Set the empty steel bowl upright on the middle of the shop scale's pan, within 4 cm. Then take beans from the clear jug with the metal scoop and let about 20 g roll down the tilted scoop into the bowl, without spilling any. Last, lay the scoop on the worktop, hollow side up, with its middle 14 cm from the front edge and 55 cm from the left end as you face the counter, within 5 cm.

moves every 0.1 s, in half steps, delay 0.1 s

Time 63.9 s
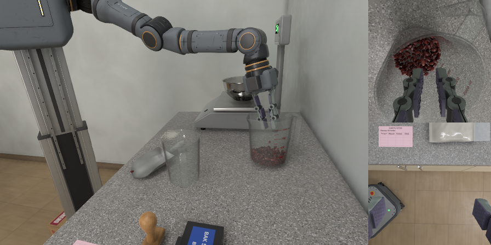C520 R386516293535593493471503404106e335499363 L555557391518597482569474432018e477489446

hold
L492482506
L488462509
L485436513500500498503
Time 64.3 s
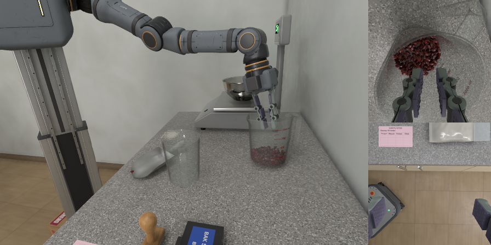C520 R386516292535593493471504404106e335499363 L555555391518597482569474432018e477490448

L479418517500500500533
L463412530
L440416543498500502540
L426430549500500502537
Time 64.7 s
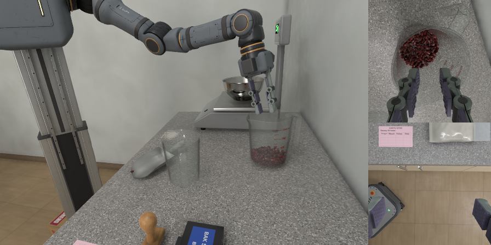C520 R386516293535593493471504404106e335499363 L551541395519597482569474433039e477494461

L428444545
L449464530
L473482515500502502500
hold
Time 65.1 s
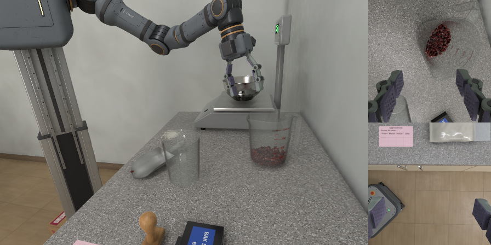C520 R386516293535593493471503404106e335499363 L540532402519596482569474432070e478493475

hold
hold
hold
hold
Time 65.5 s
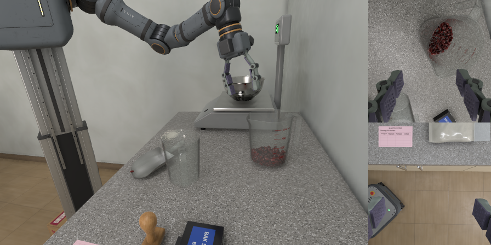C520 R387516292535593493471504404106e335499363 L540532402518597482569474432070e478492475

hold
hold
hold
hold
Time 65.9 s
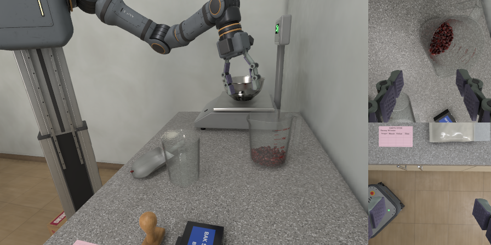C520 R386516293535593493471503404106e335499363 L539532402518597482569474432070e479492475

hold
hold
hold
hold
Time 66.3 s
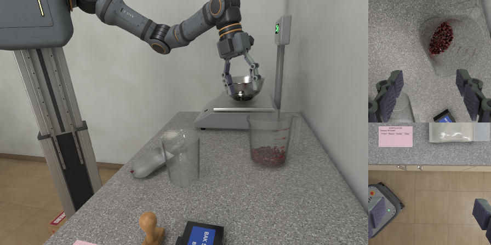C520 R386516293535593493471503404106e335499363 L539532402518597482569474432070e479492475

hold
hold
hold
hold
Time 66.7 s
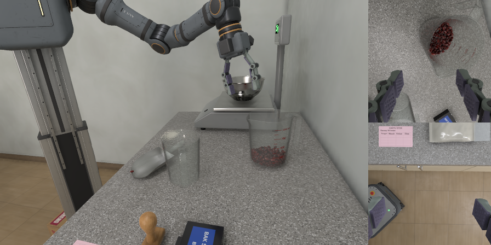C520 R386516293535593493471503404106e335499363 L539532402518597482569474432070e479492475

done
